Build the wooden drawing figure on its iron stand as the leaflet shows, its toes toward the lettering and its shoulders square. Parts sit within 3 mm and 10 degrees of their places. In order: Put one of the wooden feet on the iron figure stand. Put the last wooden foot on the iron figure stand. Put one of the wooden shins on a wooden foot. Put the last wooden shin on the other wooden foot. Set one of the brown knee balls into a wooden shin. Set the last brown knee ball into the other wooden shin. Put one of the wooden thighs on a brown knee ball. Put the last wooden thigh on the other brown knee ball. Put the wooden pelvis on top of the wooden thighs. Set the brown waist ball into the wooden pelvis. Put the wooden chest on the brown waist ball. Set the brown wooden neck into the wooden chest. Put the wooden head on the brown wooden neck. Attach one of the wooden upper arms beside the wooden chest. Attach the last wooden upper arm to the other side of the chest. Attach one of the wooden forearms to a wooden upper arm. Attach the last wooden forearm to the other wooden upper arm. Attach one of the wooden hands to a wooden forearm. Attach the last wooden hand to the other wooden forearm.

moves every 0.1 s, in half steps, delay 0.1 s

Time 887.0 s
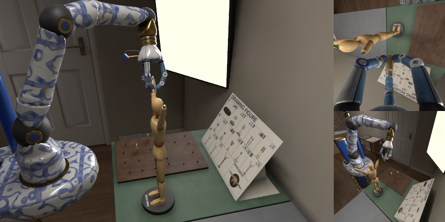C529 R486596473511588453532541585012t500487645i513507645m488506646e421535445

R498444460493500499500
R500476470
R501502482
R501506490
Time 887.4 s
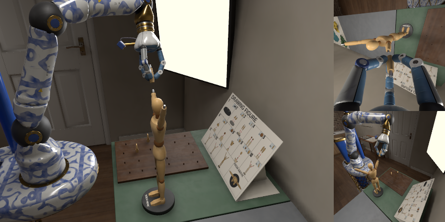C529 R486585464512585449532545583012t500487645i514508646m489507646e418533441

hold
hold
hold
hold
R500500500
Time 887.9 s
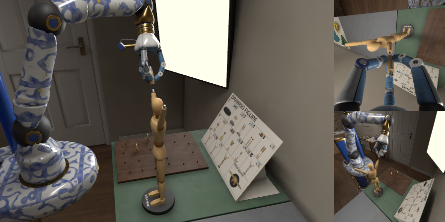C529 R486585463512585449532546583012t500487645i514508646m489507646e417533441

hold
Ri484493492
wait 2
R501502499
R500504497
R501508496
R501508496
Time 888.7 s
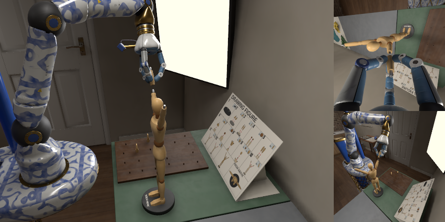C529 R486586462512585449532546583012t500487645i514508646m489507646e417533441

R500508494
R501508493
R501508493
R501508496
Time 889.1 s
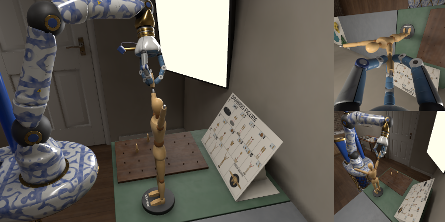C529 R486588461512585449532546583012t500487645i514508646m489507646e417533440

R500506497
R500504497
R501504496t501508496m514493492
R501506496
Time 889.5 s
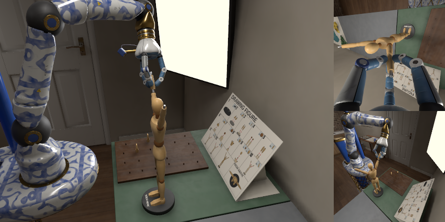C529 R486589460512585449532546583012t500487645i514508646m489507646e417533440

hold
R500502500
R500502500
hold
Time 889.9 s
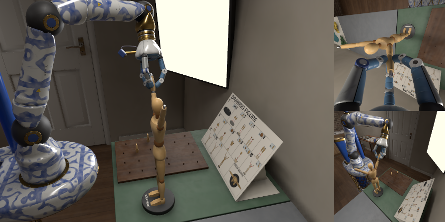C529 R487590460512585449532545583012t500487645i514508646m488507646e417532440

hold
R499500499
R500504497
R501506496
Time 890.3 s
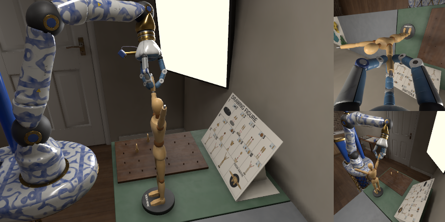C529 R487591460512585449532546583012t500487645i514508646m488507646e417532440

R501506496
R501504496
R500502497
hold
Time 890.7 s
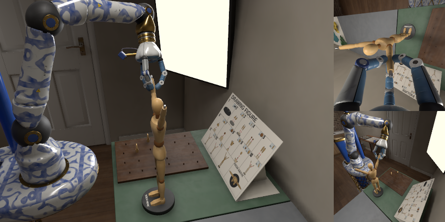C529 R487592459512585449532546583012t500487645i514508646m488507646e416532439

hold
Rt501506497i488495494m511496494
Rt500502499i496498498m504498498
Rt500499500i501500500m499500500
Rt500499500i501501500m499501500
Rt500498500i501501500m499501500
Rt500498500i502501500m498501500
Rt500494500i505503500m494504500
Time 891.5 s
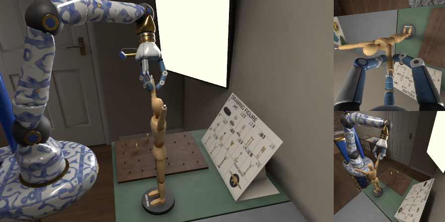C529 R487592459512585449532546583016t500485646i515509646m486508646e416532439

Rt500488500i510506500m489507500
Rt500488501m489506501
hold
Rt500496501
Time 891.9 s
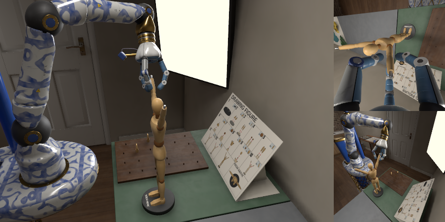C529 R487592459512585449532546583035t500474646i523513646m478513646e416532439

hold
R500496503m499501500
R498480511
R494462524
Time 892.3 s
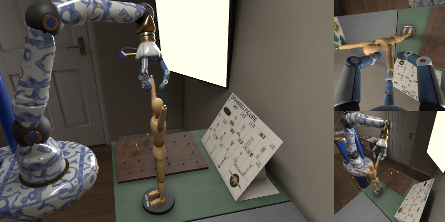C529 R487591459512585449532546583043t500471647i526515646m474515647e416532439

R492446536
R489442547
R487466556503498503500
R484500562504496504500
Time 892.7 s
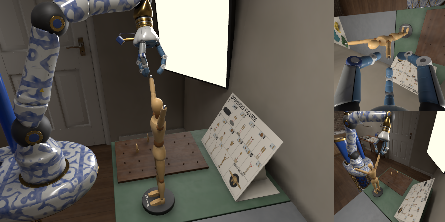C529 R484580468512585449532545583043t500471647i526515646m474515647e418534443

R482536564506494505500
R483562566509492508500
R486576563513490509500
R488582557514488508500
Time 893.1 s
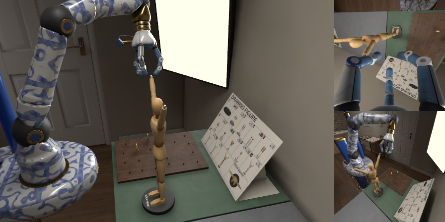C529 R481590483510589455525542587043t500471647i526515646m474515647e422536448

R488586554514488508500
R491588554516488509500
R492588553516488509500
R492590550516488506500
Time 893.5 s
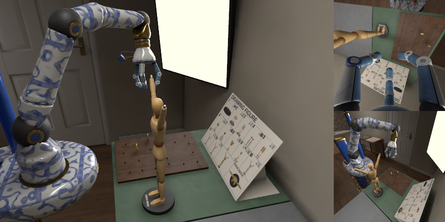C529 R478609496507593465514534593043t500471647i526515646m474515647e425539452

R492590550516488506500e527518512
R492590550516488506500
R494590548516486506500
R494590548517486505500
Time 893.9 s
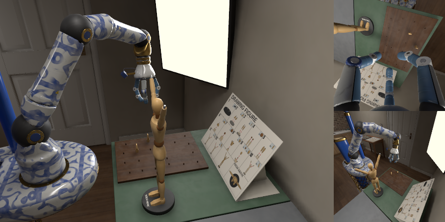C529 R476630507505597475504525597043t500471647i526515646m474515647e431544456

R494588551517488505500
R494590548516488504500
R494592548516486504500
R494590548516486504500
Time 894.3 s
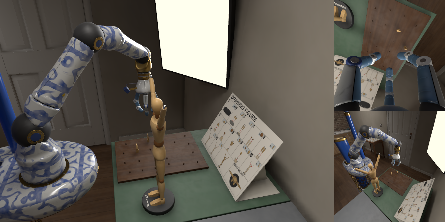C529 R474650519503599486494514599043t500471647i526515646m474515647e438551462

R495592547516486504500
R495592544516488504500
R493592540514490502500
R496588534513492501500
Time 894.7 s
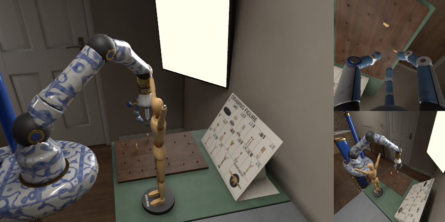C529 R473671529500600496484504599043t500471647i526515646m474515647e444562469

R498574523
R500552508
R501526501
hold
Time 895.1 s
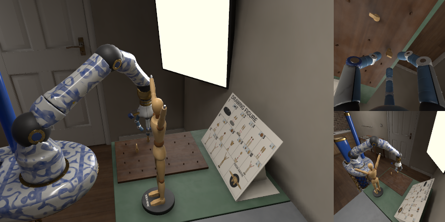C529 R472685534500600500482500598043t500471647i526515646m474515647e448572474

R500500500
hold
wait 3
R500514500500498500500t500506500i496498501m505497500
R500532500t500512500i491495501m510494500
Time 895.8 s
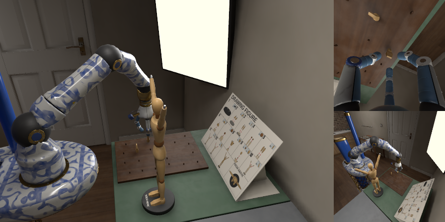C529 R472686534500600500482500598043t500471647i526515646m474515647e448572474

R500546500t500513500i490494500m511494500
R500550500t500512500i489493500m511493500
R501546499t500506499i494497499m505497499
R501534499t500504500i495497500m505497500
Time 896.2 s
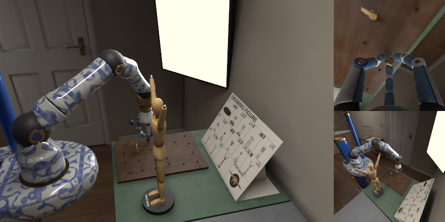C529 R472695534500600500481500598020t500484647i517510647m484509647e450578477

R500518500t500503499i496498498m504498498
Rt500507497i492495496m509495496
R499500499500498500500t500511494i487492492m513492492
Rt500508496i491495495m509495495
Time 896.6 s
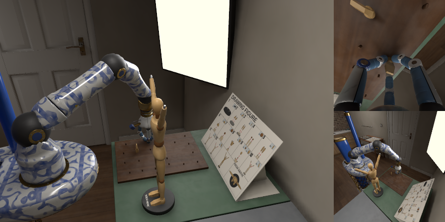C529 R472700534500600500481500598010t500487646i512507646m488507646e450581478

Rt500508496i491495494m510495494
Rt500509495i489494493m512494493
Rt500510495i488493493m512493493
Rt500511495i487493493m513493492
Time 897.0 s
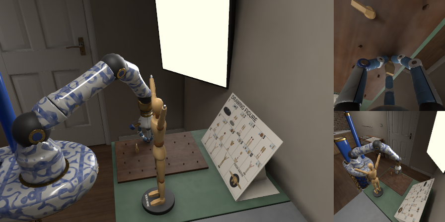C529 R472700534500600500480500598008t500488646i511506645m489506646e450581478

Rt500511494i487492492m514492491
hold
R500494500m514493492
R500476500
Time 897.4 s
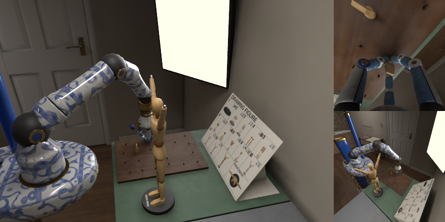C529 R472700533500600500480500598008t500489646i511506645m489506645e450581478

R501454496
R502430483499500499500
R504414471496500499500
R507406463492500500500
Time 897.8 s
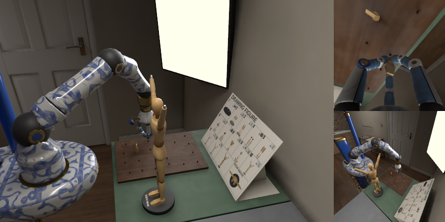C529 R472690532501600500480500598008t500489645i511506645m490506645e449574475

R508406459487500499500
R508408456486500498500
R507408454483502498500
R509406451483502498500
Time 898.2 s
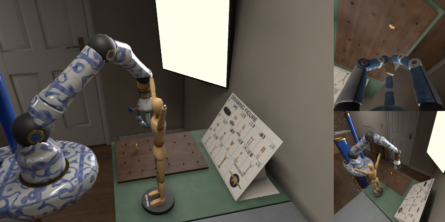C529 R474669523502600493480507598008t500489645i511506645m490506645e444560467

R509408451483500498500
R509410451483500498500
R509410451483500498500
R509410451483500498500
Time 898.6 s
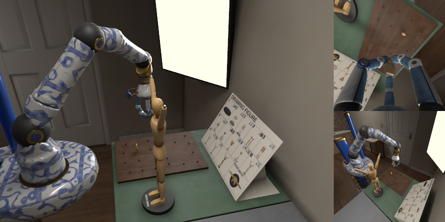C529 R476649512505598482481519596008t500489645i511506645m490506645e438550460

R509408451483500498500
R509408451484502496500i486493492m513491491
R509408451484500496500
R509410451483500498500
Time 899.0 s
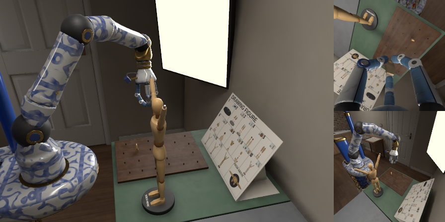C529 R478629501507595471482530594008t500489645i511506645m490506645e431543454

R509410451483502498500
R509408451483500498500m514493492
R509410451483500498500
R509410451481502497500i487490492m514495492
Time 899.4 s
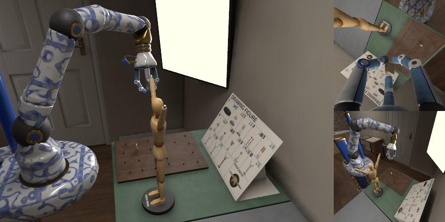C529 R480608490509592461482540590007t500489645i510508645m489504645e426539450

R509410451481500497500
R509410451484500496500
R509412449486500498500
R509428451490500499500m514495493
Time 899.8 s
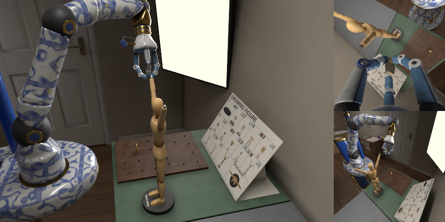C529 R482588479512586451484551585007t500489645i511507645m489505645e423536447

R508446459
R507476469496502499500
R505500477
R502506489i487490491m515496492
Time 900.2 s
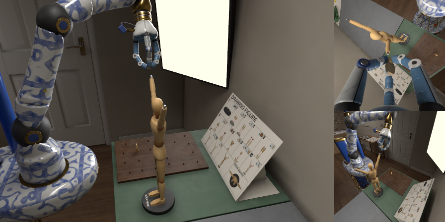C529 R484576470512584447485554583007t500489645i511507646m489505645e421535444

hold
hold
hold
hold
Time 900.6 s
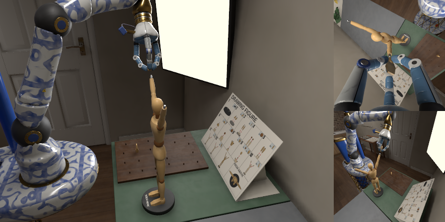C529 R484577468512583446485555582007t500489645i512507646m490506645e420534444

R500500500
hold
hold
R501502499500498503500
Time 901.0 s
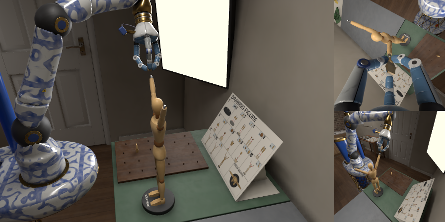C529 R484577468512583446485555582008t500489645i512507646m490506645e420534444

R503504497502494507500
R503506494503492508500
R503506494503490508500
R503506494502492507500
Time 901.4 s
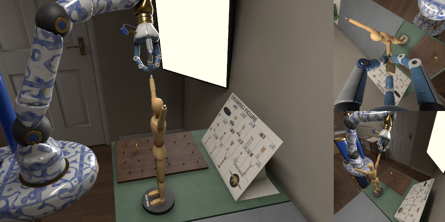C529 R485578468511585448480553582008t500489645i512507646m490506645e421534443

R503508494500496506500
R501508493
R500506494500498500500
R500504497
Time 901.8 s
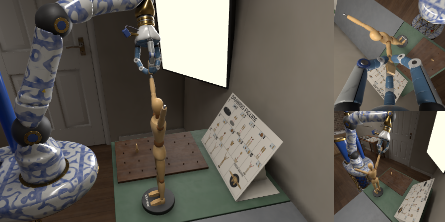C529 R485580466509585449474552581008t500489645i512507646m490506645e421534442

R500504497
R501506496
R501504496
R500502497
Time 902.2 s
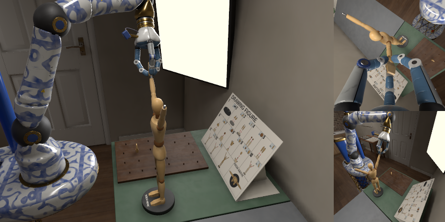C529 R485581466510585449474552581008t500489645i512507646m490506645e420534442

Rt501510495i485490491m513494493
R500500500
hold
hold
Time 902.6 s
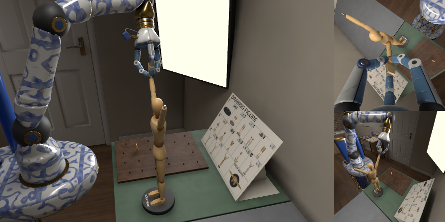C529 R485582465510585449474552581008t500489645i512507646m490506645e420534441

R500500500
R500504497
R501506496
R501506496
